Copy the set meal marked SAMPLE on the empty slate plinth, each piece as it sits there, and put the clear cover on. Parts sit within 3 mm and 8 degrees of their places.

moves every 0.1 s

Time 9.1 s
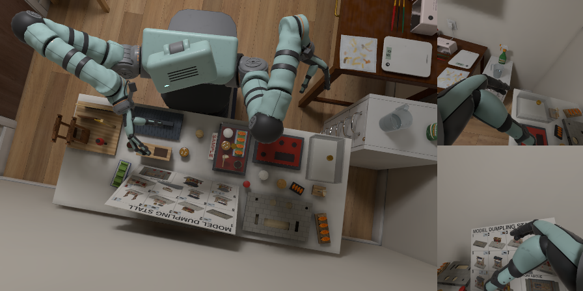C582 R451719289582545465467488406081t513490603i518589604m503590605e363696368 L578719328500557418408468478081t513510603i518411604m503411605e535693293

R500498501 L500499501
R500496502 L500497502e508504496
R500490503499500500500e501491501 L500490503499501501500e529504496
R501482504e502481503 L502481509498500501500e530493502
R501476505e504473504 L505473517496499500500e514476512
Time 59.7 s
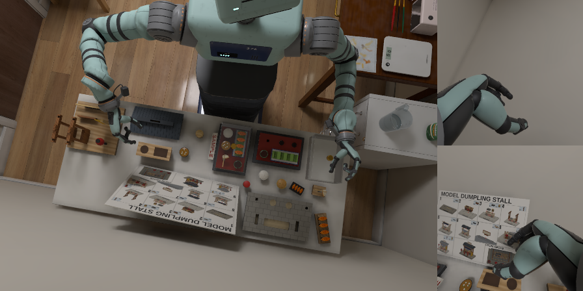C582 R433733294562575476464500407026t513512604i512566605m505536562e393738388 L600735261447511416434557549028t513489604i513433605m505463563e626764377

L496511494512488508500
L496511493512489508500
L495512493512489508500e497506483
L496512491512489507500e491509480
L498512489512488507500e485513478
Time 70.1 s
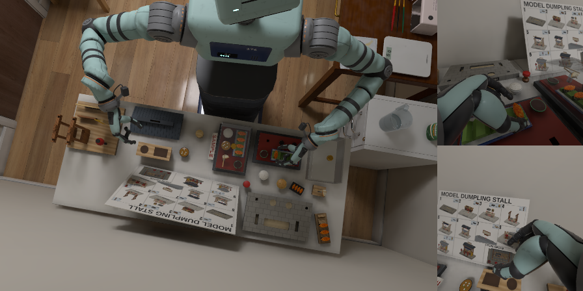C582 R433733294562574476464500407026t513512604i512566605m505536562e393738388 L561779281429570511516500599026t513487604i513435605m505463562e644744355

L516483490500490500500
L520486482500485500500
L520490479500483500500
L518494479500481500500
L516497480500480500500
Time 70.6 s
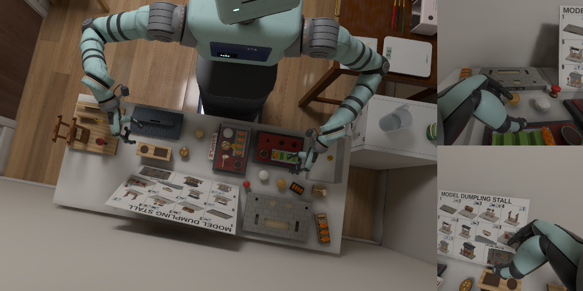C582 R433733294562574476464500407026t513512604i512566605m505536562e393738388 L571774270429570490486500599026t513487604i513434605m505463562e643747358

L515498480500481499500
L514498481500481499500
L513499482500481500500
L513499482499481500500
L512499482499480499500
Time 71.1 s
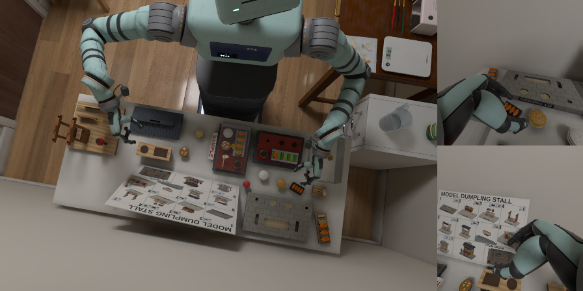C582 R433733294562575476464500407026t513512604i512566605m505536562e393738388 L579774259437570466452499588026t513487604i513434605m505463562e633759358

L512499483500480499500
L511499483500481499500
L511499483500481499500
L511499483500480500500
L511500482500480500500
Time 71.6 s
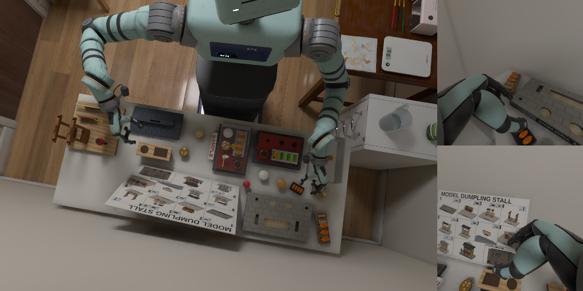C582 R433733294562575476464500407026t513512604i512566605m505536562e393738388 L586774249451570448426499568026t513487604i513434605m505463562e619770352

L511500482500481499500
L511499482500481499500
L511499482500481499500
L511499481500481499500e474503477
L511499480500481500500e475500475
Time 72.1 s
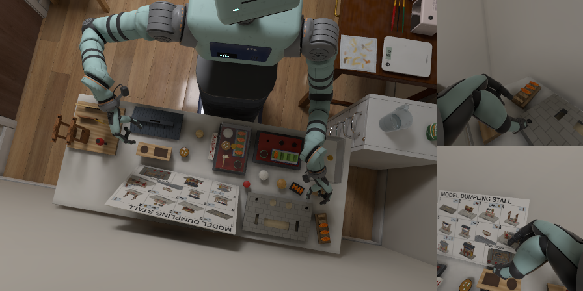C582 R433733294562574476464500407026t513512604i512566605m505536562e393738388 L593774237475570434406500535026t513487604i513434605m505463562e604774341

L512500480500481500500e475498473
L513501478500480499500e476495472
L514501476500480499500e478492469
L514502475500481499500e481488468
L512505476500484499500
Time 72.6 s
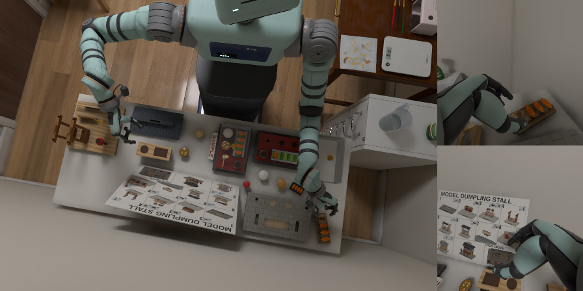C582 R433733294562574476464500407026t513512604i512566605m505536562e393738388 L602776224501571429400500499026t513487604i513434605m505463562e592771325

L510506479500487500500
L505504488500492500500
hold
hold
L501499501
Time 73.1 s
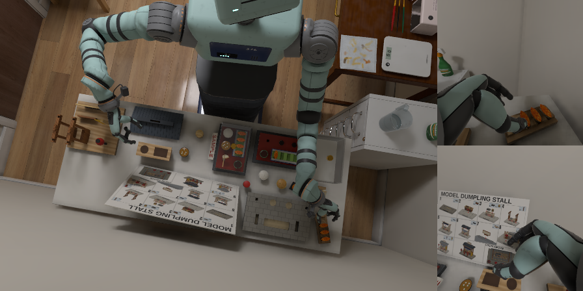C582 R433733294562574476464500407026t513512604i512566605m505536562e393738388 L604777219508571430401500490026t513487604i513434605m505463562e588767319

L501501500t500501500i500498500
L501507497
L502513493
L502516491
L502516491
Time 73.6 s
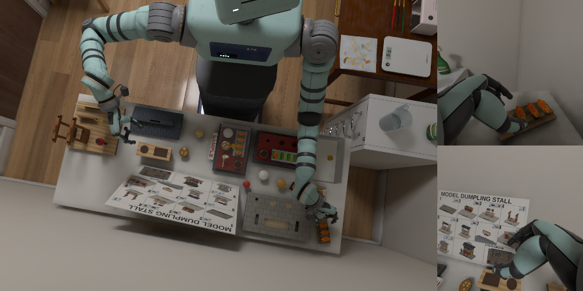C582 R433733294562574476464500407026t513512604i512566605m505536562e393738388 L604784216508571430401500490028t513488604i513433605m505463562e589766317

L502513493
L502509496
L501504499
hold
hold
Lt500497500i500503500
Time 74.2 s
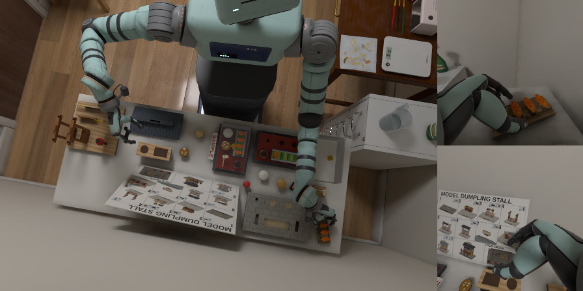C582 R433733294562574476464500407026t513512604i512566605m505536562e393738388 L605788214508571430401500490028t513488604i513433605m505463562e589765315

Lt500495500i500505500
Lt500495500
Lt500495500i500505500
Lt500496500i500505500
Lt500500499i499500500
L501498501
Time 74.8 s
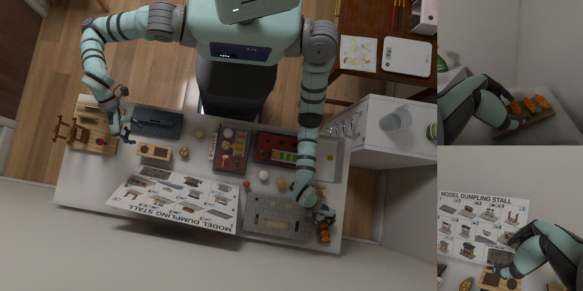C582 R433733294562574476464500407026t513512604i512566605m505536562e393738388 L605788214507571430401500490020t513483605i513438605m505463562e589765315

L501491501500502500500m500500499
L500483502500504500500t500498500i500502500
L497477507500508500500e511504508
L495474513500513500500i501502500
L492477519500516500500
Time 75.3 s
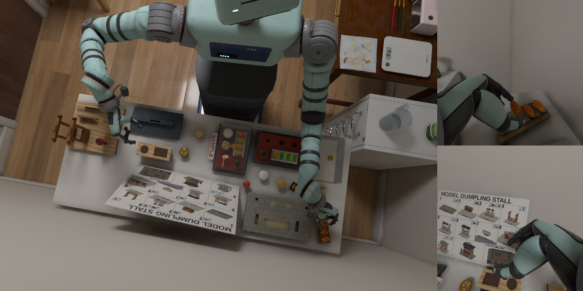C582 R433733294562574476464500407026t513512604i512566605m505536562e393738388 L603779217499571430400500502020t513483604i512438605m505463561e593767319

L489482524500518500500
L488488525500519501500
L488493524500519501500e523506526
L488496523499518500500e525503525
L489498523500518500500
